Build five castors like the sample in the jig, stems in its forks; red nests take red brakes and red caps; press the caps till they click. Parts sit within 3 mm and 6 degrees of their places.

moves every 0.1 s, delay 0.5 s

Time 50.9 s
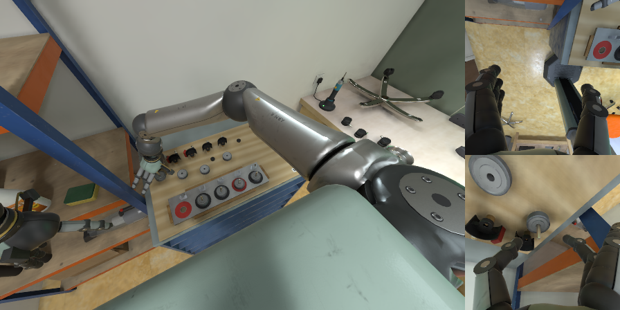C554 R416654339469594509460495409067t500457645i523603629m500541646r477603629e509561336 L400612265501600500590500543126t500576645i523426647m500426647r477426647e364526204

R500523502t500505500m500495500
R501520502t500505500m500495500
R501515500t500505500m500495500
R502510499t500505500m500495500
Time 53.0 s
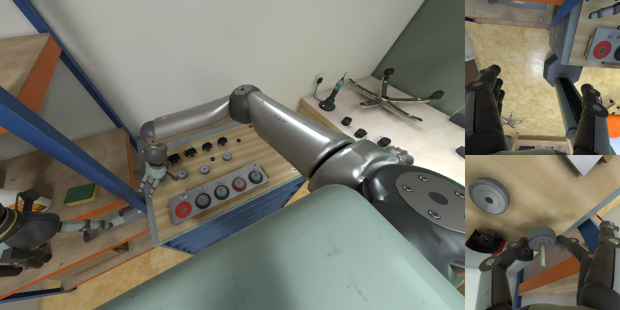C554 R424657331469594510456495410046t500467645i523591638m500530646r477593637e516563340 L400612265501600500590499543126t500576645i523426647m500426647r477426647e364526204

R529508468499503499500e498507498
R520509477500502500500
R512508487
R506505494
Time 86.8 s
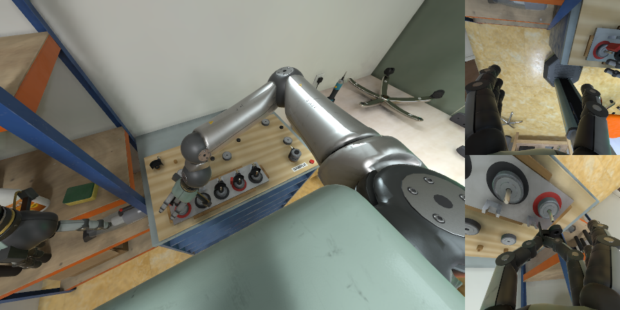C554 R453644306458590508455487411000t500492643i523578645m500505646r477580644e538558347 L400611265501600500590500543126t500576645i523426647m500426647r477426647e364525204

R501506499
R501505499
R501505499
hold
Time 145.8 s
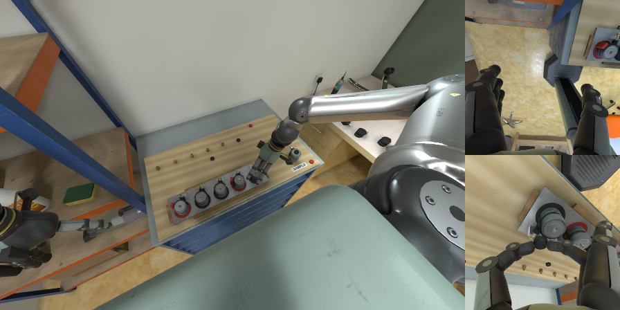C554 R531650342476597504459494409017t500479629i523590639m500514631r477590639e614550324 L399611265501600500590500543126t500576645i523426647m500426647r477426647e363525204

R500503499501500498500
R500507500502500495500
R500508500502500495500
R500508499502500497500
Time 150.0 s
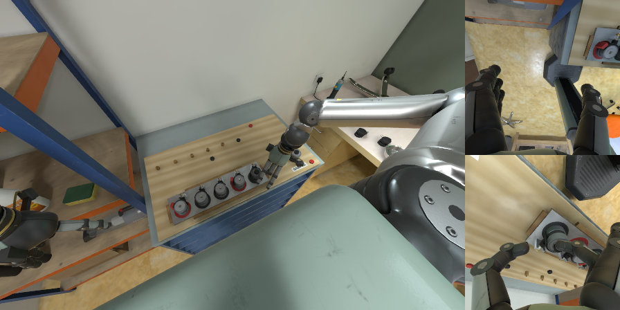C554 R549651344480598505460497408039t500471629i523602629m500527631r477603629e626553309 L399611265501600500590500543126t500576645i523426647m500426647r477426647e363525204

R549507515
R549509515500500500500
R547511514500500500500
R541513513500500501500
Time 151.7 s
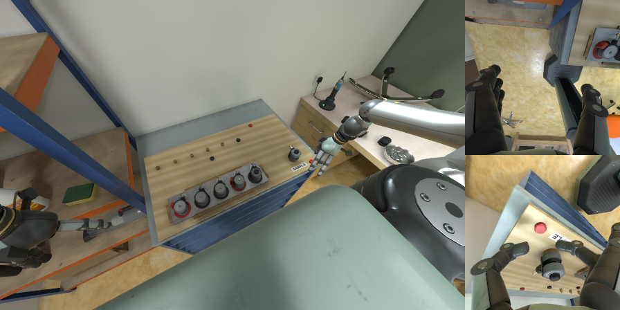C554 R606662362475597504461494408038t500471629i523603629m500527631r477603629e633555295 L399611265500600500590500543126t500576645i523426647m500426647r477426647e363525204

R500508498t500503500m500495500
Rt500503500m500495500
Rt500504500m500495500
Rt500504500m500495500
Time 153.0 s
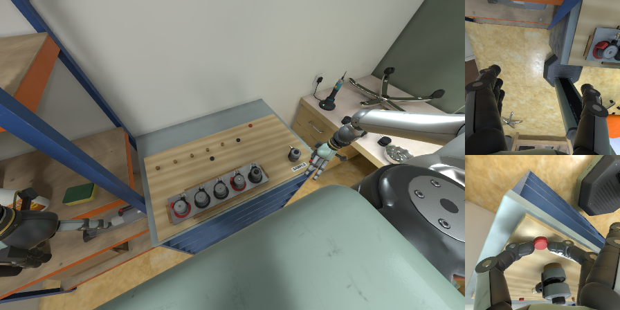C554 R606671362475597503460493409018t500479628i523598633m500514630r477599632e631555300 L399611265500600500590500543126t500576645i523426647m500426647r477426647e363525204

R452480482500497500500t500503499
R450484482500497500500
R449487481500497500500r500499501
R448489481500497500500
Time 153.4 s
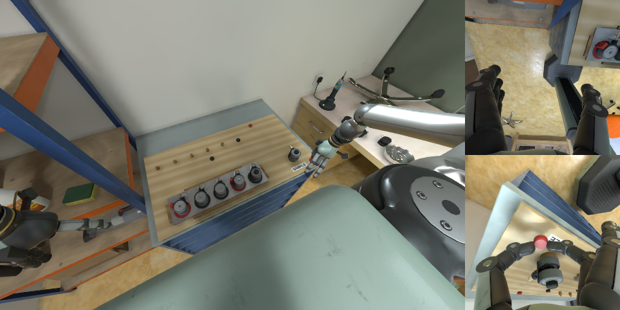C554 R598661359475597503462493408016t500480629i523591638m500513631r477594636e633554295 L399611265500600500590500543126t500576645i523426647m500426647r477426647e363525204

R448491481500497500500
R447492481500497501500r500501499
R447494481500497501500
R447495481500497500500
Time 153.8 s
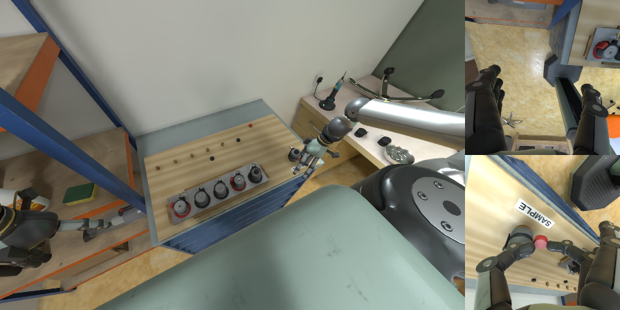C554 R576654352476597502466493406016t500480629i523591638m500514630r477592638e633554295 L399611265500600500590500543126t500576645i523426647m500426647r477426647e363525204

R447495481499497500500r500499500
R447496481499497501500e468497542
R447498480500497501500e463495542
R448498481501497500500
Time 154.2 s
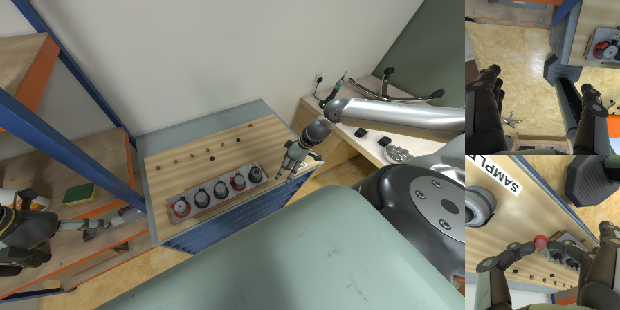C554 R556651345475597501469493405016t500480629i523591638m500514630r477592638e628553306 L399611265500600500590500543126t500576645i523426647m500426647r477426647e363525204

R452499482500498500500
R458500485
R470501488500499501500
R482500492
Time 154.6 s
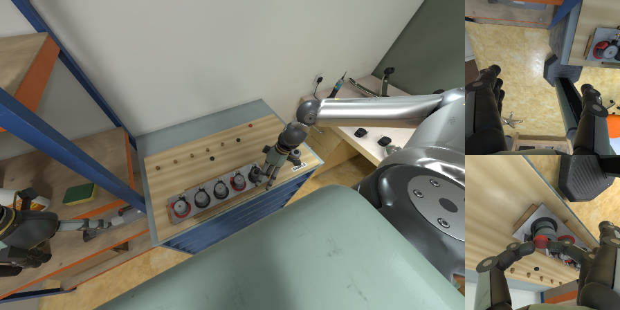C554 R530650336476597500474493404016t500480629i523591638m500514630r477591638e615552323 L399611265500600500590500543126t500576645i523426647m500426647r477426647e363525204

R493500496
hold
hold
hold
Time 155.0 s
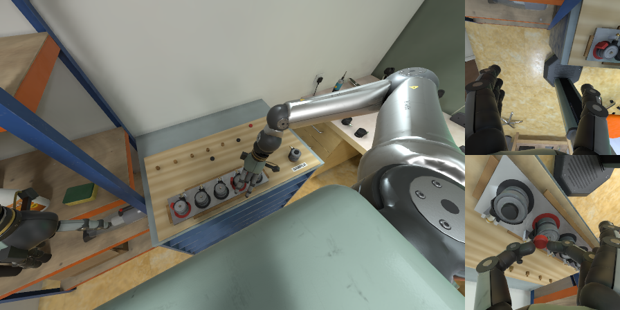C554 R513650330476597499476493403016t500480629i523591638m500514630r477591638e598553337 L400611265501600500590500543126t500576645i523426647m500426647r477426647e364525204

hold
R500499499
R500500499501500499500
R500502499502500497500
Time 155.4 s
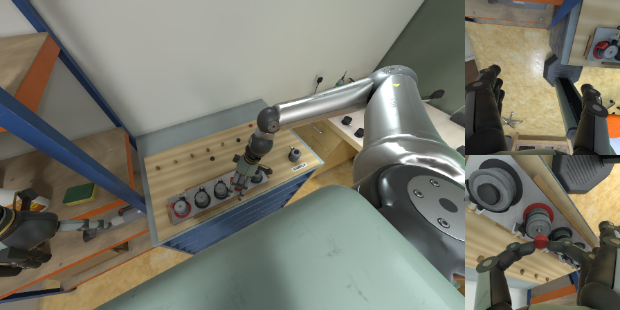C554 R509650329475597499476493403016t500480629i523591638m500514630r477591638e596553338 L399611265501600500590500543126t500576645i523426647m500426647r477426647e363525204

R500504499503500495500
R500505499503500495500
R500505499504500495500
R500505498504500495500
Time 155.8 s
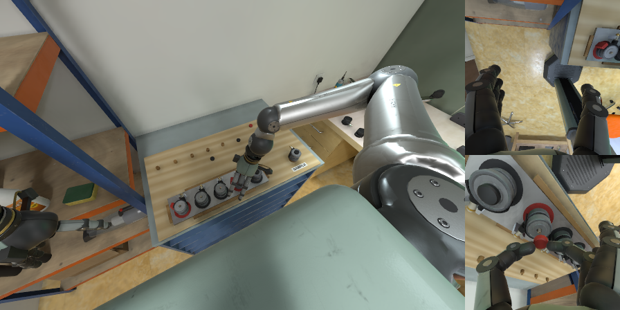C554 R509650329476597500476494403016t500480629i523591638m500514630r477591638e595553338 L399611265501600500590500543126t500576645i523426647m500426647r477426647e363525204

R500504498503500496500e483498508
R501504499e492499504
R501505500e498501502
R501505499
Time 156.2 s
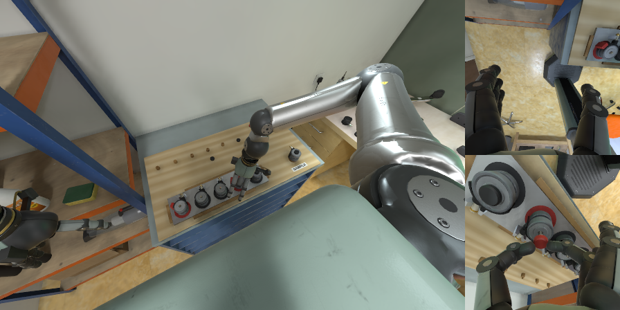C554 R509653329483598504476500403016t500480629i523591638m500514630r477591638e588553342 L400611265501600500590500543126t500576645i523426647m500426647r477426647e363525204

R501503500m500497499
R501501499
hold
R500499499
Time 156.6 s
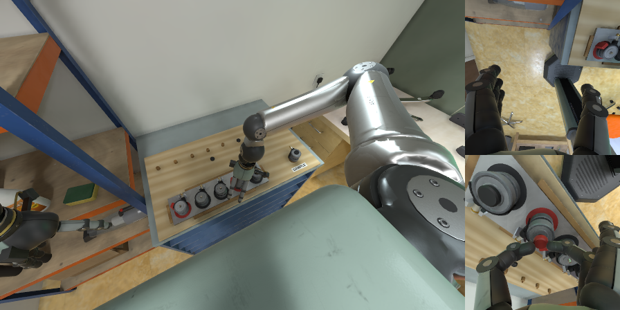C554 R510655329487599507476503403016t500480629i523591638m500514630r477591638e584554344 L400611265501600500590500543126t500576645i523426647m500426647r477426647e363525204

hold
R501501499t500504498i500498501m500495498r500498501
R501504499t500505497i500494504m500494497r500495503
R501506500i500493504m500493497r500494503
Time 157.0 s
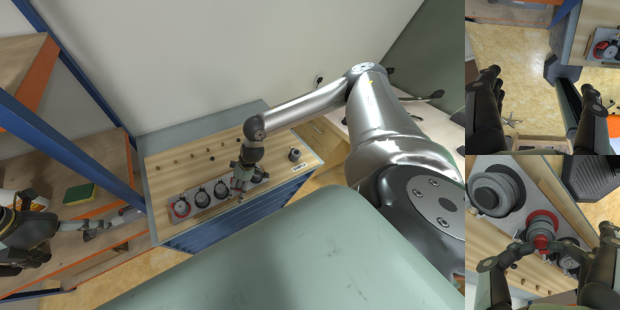C554 R510656329487599507476503403016t500480629i523591638m500514631r477591638e583554344 L400611265501600500590500543126t500576645i523426647m500426647r477426647e363525204

R501508499t500506497i500493504m500492497r500495503
R501508499t500507497i500494503m500491498r500495503
Ri500494503m500490497
R501507500t500509497m500487495r500495503
Rm500486494r500495503
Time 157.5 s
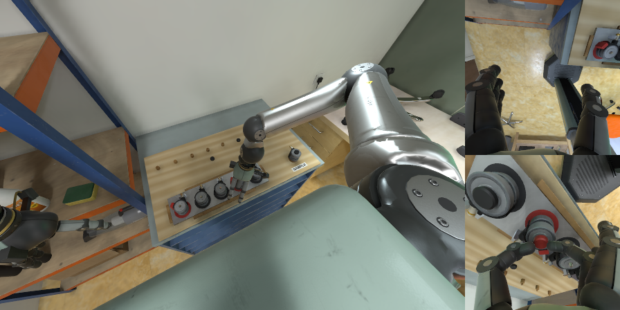C554 R509657329487599507476504403016t500480628i523586641m500514630r477587640e583555344 L400611265501600500590500543126t500576645i523426647m500426647r477426647e363525204

Rt500510496
R501505499t500505498m500492497r500499500
R501502499t500501500i500501500m500499500r500503498
R501500500t500499500m500501500
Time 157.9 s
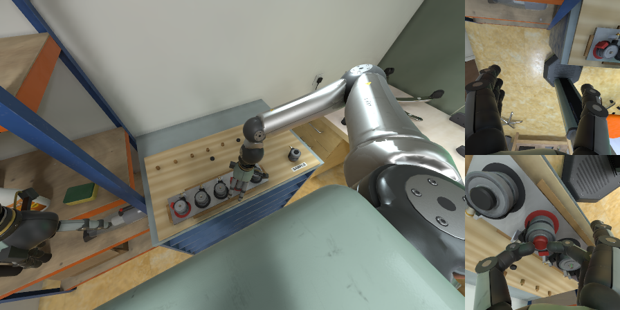C554 R509657330486599507476504403017t500480628i523580644m500514629r477582643e583555344 L399611265501600500590500543126t500576645i523426647m500426647r477426647e363525205

hold
R501500499t500498500m500501500
Rt500498500m500502501
R501499499t500495500i500501499m500506501r500502499
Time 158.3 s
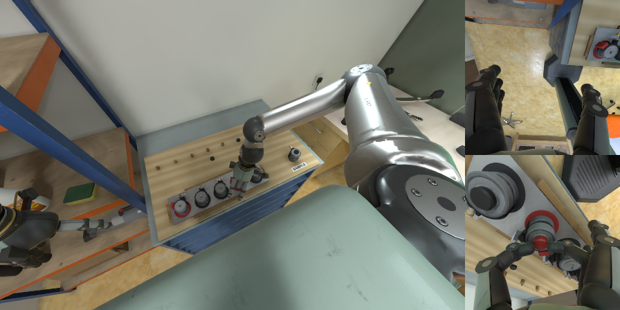C554 R509657329487599507476504403017t500479628i523579645m500514629r477579644e583555344 L399611265501600500590500543126t500576645i523426647m500426647r477426647e363525204

R501497499t500492501i500511493m500511501r500510495
R501494499i500514492m500510501r500515491
R501492499t500496501i500514492m500507501r500515490
R500487504500500501500i500512491r500511492
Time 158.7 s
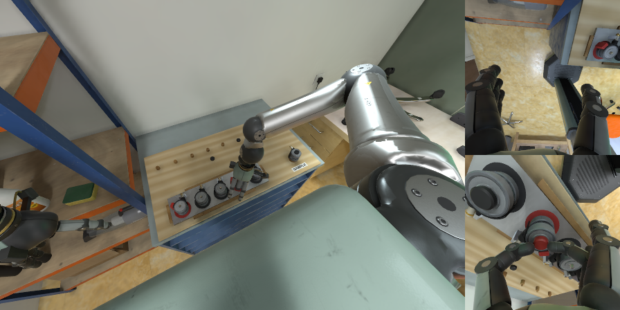C554 R509657329487599507476503403019t500478628i523580645m500515628r477582643e583555344 L400611265501600500590500543126t500576645i523426647m500426647r477426647e363525204

R501482512i500508493r500507494
R502482524499500501500i500506494
R501486538498500502500r500501499
R501490548498500503500i500503498e511493495
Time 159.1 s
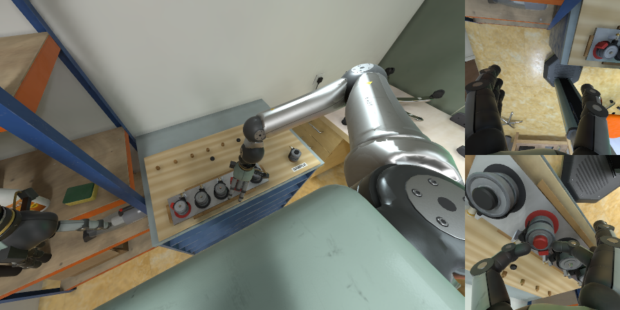C554 R510656329487599507476503403035t500472629i523591638m500525630r477593637e584554343 L400611265501600500590500543126t500576645i523426647m500426647r477426647e363525204

R502495551498500503500i500501500r500503498e506494497
R502499551498500502500i500501500r500504496e499497501
R502501552499500502500r500502498
R501504551499499503500
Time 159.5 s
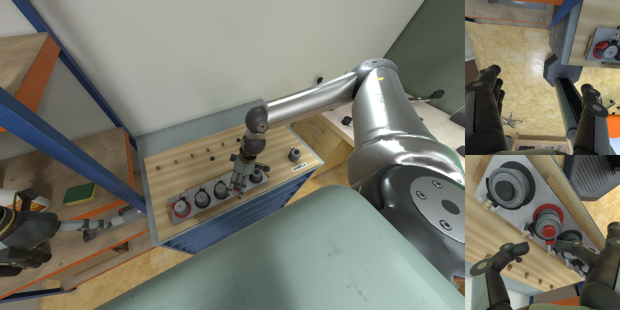C554 R510649337485599506476502403038t500471629i523600630m500526630r477599632e589550342 L400611265501600500590500543126t500576645i523426647m500426647r477426647e363525204

R501508552499500503500
R501511552499500502500
R501514551499500502500
R501518544499500502500
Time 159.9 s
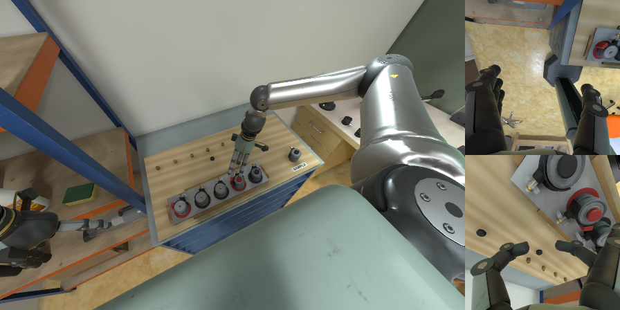C554 R510648360481598502476498403038t500471629i523603629m500526630r477601630e589549341 L399611265500600500590500543126t500576645i523426647m500426647r477426647e363525204

R501520538500501502500
R501519528
R502514517
R501508508501500500500
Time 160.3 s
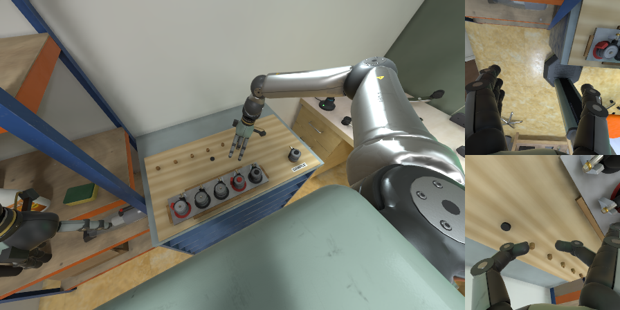C554 R510652383477597499477494403038t500471629i523602630m500526630r477602629e581552344 L399612265500600500590500543126t500576645i523426647m500426647r477426647e363526204

R501503501
hold
hold
hold
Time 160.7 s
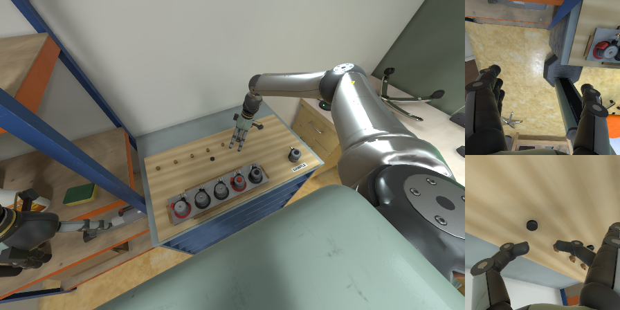C554 R511661398475597498477493403038t500471629i523602630m500526630r477602629e571557347 L400612265501600500590500543126t500576645i523426647m500426647r477426647e363526203

R501508500t500504500i500501499m500497501
R501517500t500506500m500495501e490508502
R501520500m500495500
R500517500m500495500
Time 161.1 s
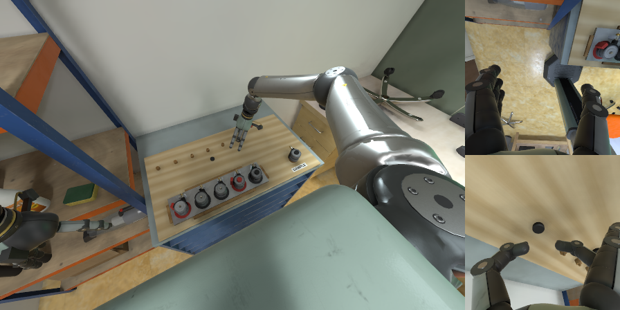C554 R511662399476597499477493403038t500471629i523602630m500526630r477602629e570558347 L400612265501600500590500543126t500576645i523426647m500426647r477426647e363526203

R501513499t500503500m500495500
R501508498m500495500
Rt500503500m500495500
Rt500504500m500495500
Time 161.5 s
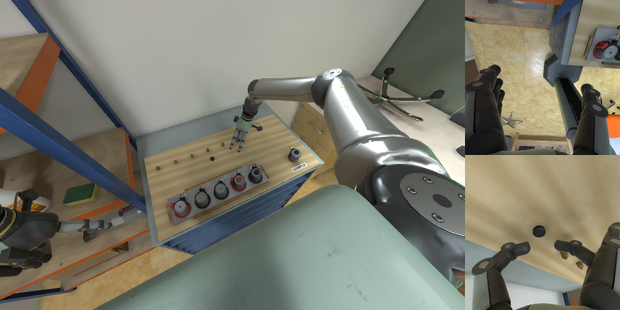C554 R511667400476597499477493403032t500474629i523601630m500523631r477602629e568560347 L400611265501600500590500543126t500576645i523426647m500426647r477426647e363525203

Rt500504500m500495500
Rt500500499m500498499
Rt500501498i500499501m500496497r500497503
Ri500497502r500494505
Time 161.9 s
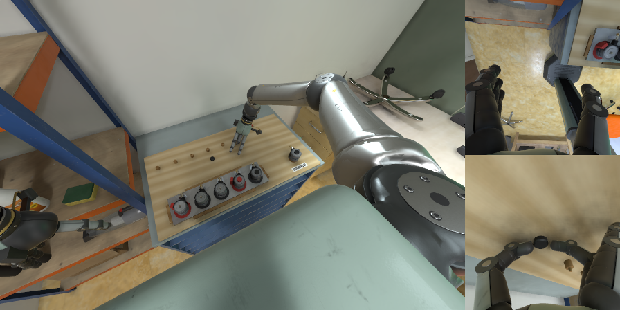C554 R511672400476597499477493403023t500477629i523601631m500518631r477602629e567562347 L400611265501600500590500543126t500576645i523426647m500426647r477426647e363525203

R500496499t500503498i500496503m500496498r500494505
R500490498t500503499i500496503m500497499r500495504
R499482491i500494505r500495504
R497476483i500494505r500495503
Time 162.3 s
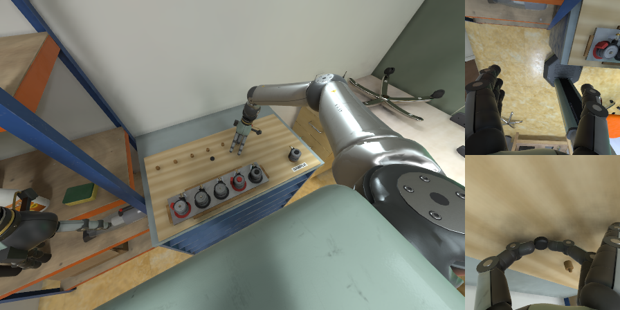C554 R511672400475597499477493403018t500479629i523601631m500514630r477601630e567562347 L400611265501600500590500543126t500576645i523426647m500426647r477426647e363525203

R493474471i500496503m500497499r500497502
R491476460i500501499m500496499r500498501
R489479454r500497502
R488482453e514490496
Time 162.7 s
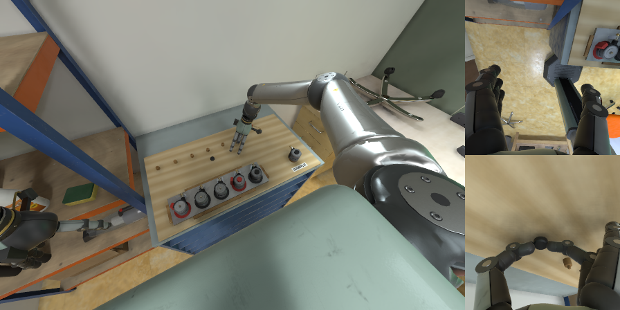C554 R511668398476597499477493403017t500479629i523596635m500514630r477595635e570560347 L400611265501600500590500543126t500576645i523426647m500426647r477426647e364525203

R487485450
R487486449
R487489449
R488490449
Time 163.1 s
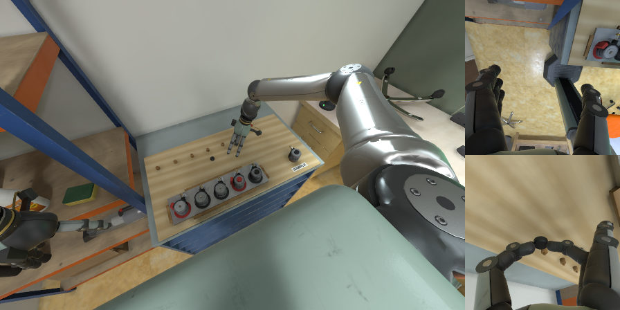C554 R506658383475597500477494403017t500480629i523591639m500514630r477591638e580555345 L400611265501600500590500543126t500576645i523426647m500426647r477426647e363525203

R488492449
R487493448e493500503
R487495448e487501505
R487497449e482500507
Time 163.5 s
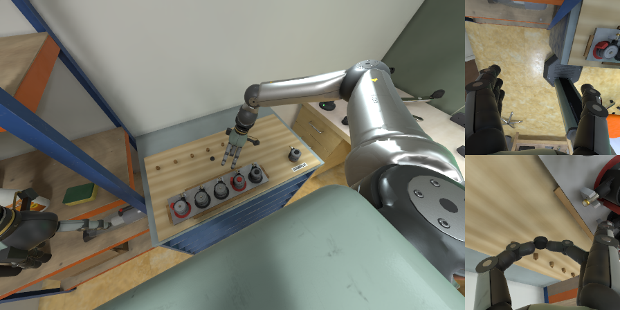C554 R500652361476597500477494403017t500480629i523591638m500514631r477589639e584552343 L400611265501600500590500543126t500576645i523426647m500426647r477426647e363525204

R488500453
R490501460
R493502471499500501500
R496502483
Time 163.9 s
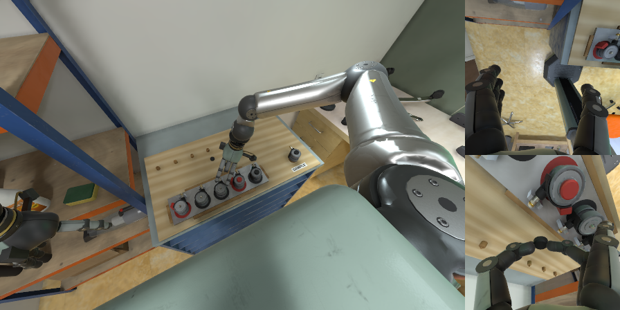C554 R494649336476597499477493403017t500480629i523591638m500514631r477589639e581553344 L399612265500600500590500543126t500576645i523426647m500426647r477426647e363525204

R500501492
hold
R501500499
hold
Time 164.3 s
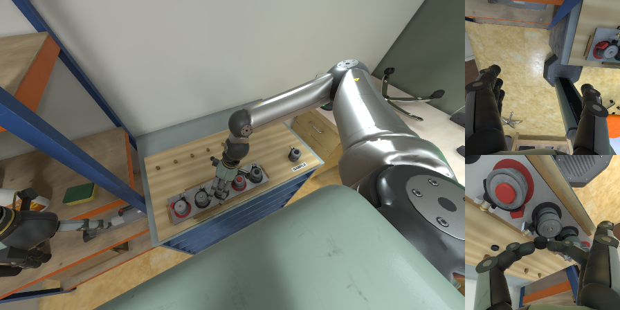C554 R490649321475597499477493403017t500480629i523591638m500514631r477589639e573554347 L400611265501600500590500543126t500576645i523426647m500426647r477426647e364525204

hold
hold
hold
R502500500
R502500500501500500500
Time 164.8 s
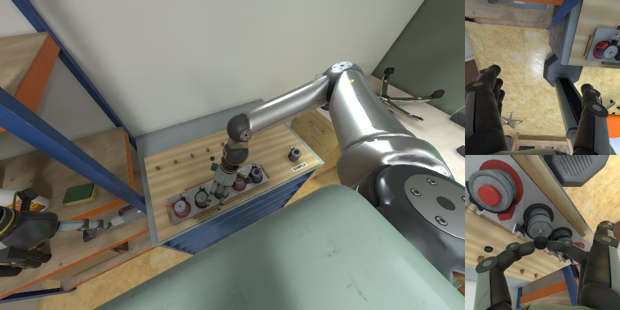C554 R489650319475597498477492403017t500480629i523591638m500514631r477589639e572555347 L400611265501600500590500543126t500576645i523426647m500426647r477426647e363525204

hold
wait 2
R500503499502500499500
R500507498504500499500
R500508497505500500500
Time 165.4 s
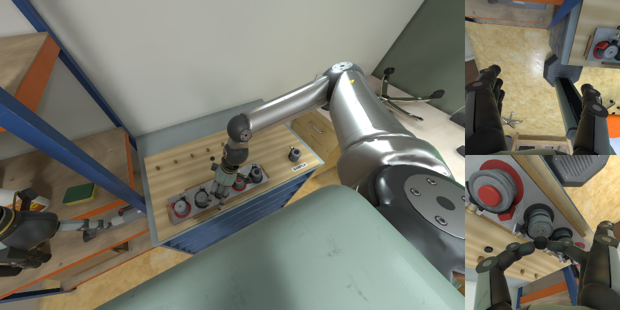C554 R490650320475597499477493403017t500480629i523591638m500514631r477589639e572555347 L400611265501600500590500543126t500576645i523426647m500426647r477426647e363525204

R500506498504500500500
R501505499
R502505499
R502505499
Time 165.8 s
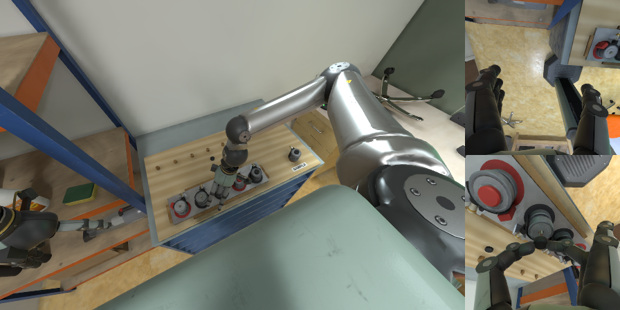C554 R489652320476597502477496403017t500480629i523591638m500514631r477589639e569556347 L400611265501600500590500543126t500576645i523426647m500426647r477426647e363525204

R501504500
hold
R501500499
hold
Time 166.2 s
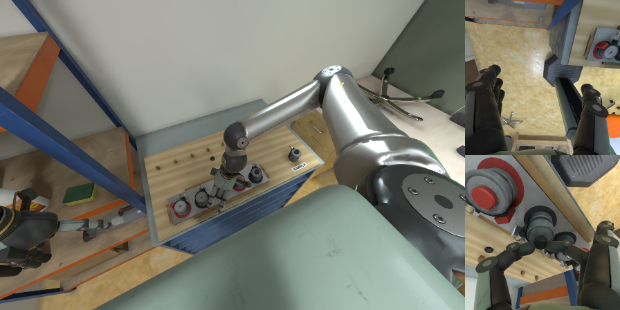C554 R490655319476597505477500403017t500480629i523591638m500514631r477589639e568558348 L400611265501600500590500543126t500576645i523426647m500426647r477426647e364525204

hold
R501503499t500504499m500495498
R501506499t500507497m500490495r500499500
R501507500t500510496i500501499m500486492r500496502
R501509500i500499500r500494503
Rr500494504
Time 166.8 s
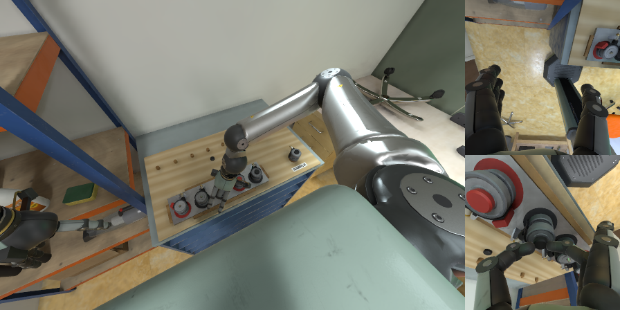C554 R490656319476597505477500403016t500480629i523591638m500514630r477589639e568559348 L400611265501600500590500543126t500576645i523426647m500426647r477426647e364525204

Ri500501500m500485493r500494503
Rr500495503
hold
Rt500507497i500501500m500488495r500498501
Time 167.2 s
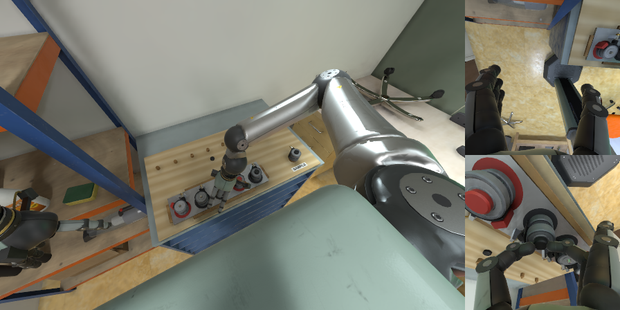C554 R489657320476597506477500403017t500480628i523590639m500514630r477587640e568560348 L399611265501600500590500543126t500576645i523426647m500426647r477426647e363525204

R501504499t500502499i500499501m500496499r500501499
R501501499t500499500m500500501
R501500499m500501500r500502499
Rt500499500
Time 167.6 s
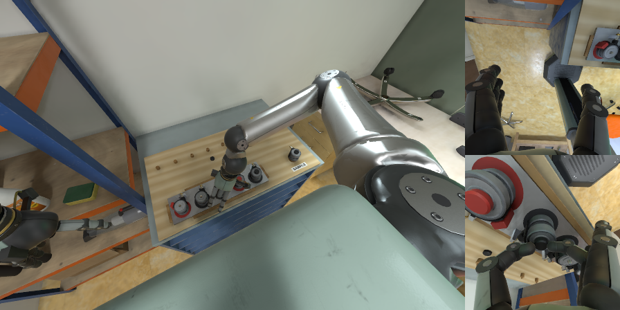C554 R489657320476597506477500403017t500480628i523588640m500514629r477580644e568560348 L399611265501600500590500543126t500576645i523426647m500426647r477426647e363525204

Rt500498500m500502500
R501499499t500496501m500504501
R501498499t500492501i500505497m500509501r500507496
R501496499t500492501i500509493m500510501r500513492
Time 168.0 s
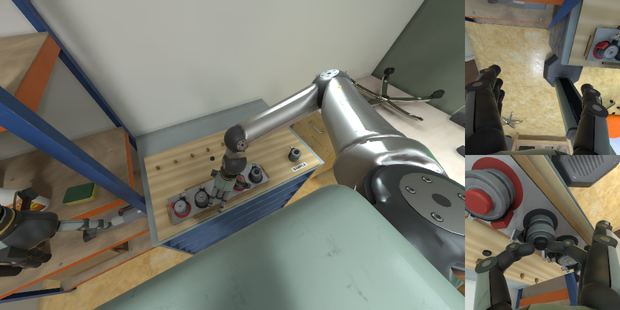C554 R489657319476597505477500403017t500479628i523588641m500514629r477580644e568560347 L400611265501600500590500543126t500576645i523426647m500426647r477426647e364525204

R501493500t500495501i500507495r500515490
R501488501i500506496m500505500r500514491
R499481506i500510492e502484502
R496477515499500500500i500508494r500506495e503480501
